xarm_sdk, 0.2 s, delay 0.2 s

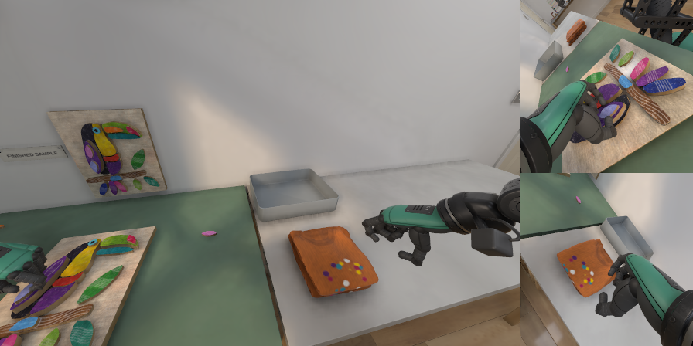R 435 -270 949, 0 0 -100, 77 64 0, 23, tips 17 21 107, 16 73 107, 6 43 74, -10 41 66, -21 39 59. L 374 567 846, 0 0 -100, -10 99 0, 14, tips 18 -27 106, 17 -68 107, 7 -44 64, -10 -41 57, -22 -42 52. Base. Camera 168 4 1288, 87 4 -48, 4 -100 -1
right.set_servo_cartesian([435.2, -269.8, 948.9, -179.9, -0.2, 130.0])
right.set_gripper_position(202)
right.move_thumb(16.6, 20.6, 106.9)
right.move_index(16.5, 73.3, 107.5)
right.move_middle(6.3, 43.5, 74.3)
right.move_ring(-9.7, 40.7, 65.7)
right.move_little(-21.5, 38.8, 59.4)
left.set_servo_cartesian([373.6, 566.8, 846.0, -179.8, -0.2, -174.1])
left.set_gripper_position(128)
left.move_thumb(18.0, -26.7, 106.2)
left.move_index(17.2, -68.0, 107.3)
left.move_middle(6.6, -44.2, 64.2)
left.move_ring(-10.4, -41.5, 57.4)
left.move_little(-21.9, -41.6, 52.1)
base.move(0.0, 0.0, 0.0)

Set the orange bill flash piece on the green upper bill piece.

right.set_servo_cartesian([435.1, -270.1, 948.9, -179.9, -0.2, 130.0])
right.set_gripper_position(205)
right.move_thumb(16.6, 20.1, 106.9)
right.move_index(16.2, 73.2, 107.4)
right.move_middle(6.4, 43.4, 73.8)
right.move_ring(-9.7, 40.7, 65.2)
right.move_little(-21.5, 38.8, 59.3)
left.set_servo_cartesian([371.3, 586.4, 847.1, -179.8, -0.2, -174.0])
left.set_gripper_position(123)
left.move_thumb(17.0, -26.7, 106.2)
left.move_index(16.9, -67.7, 107.1)
left.move_middle(6.6, -43.4, 73.2)
left.move_ring(-10.4, -40.4, 63.8)
left.move_little(-21.1, -39.5, 58.0)
base.move(0.0, -0.1, 0.0)
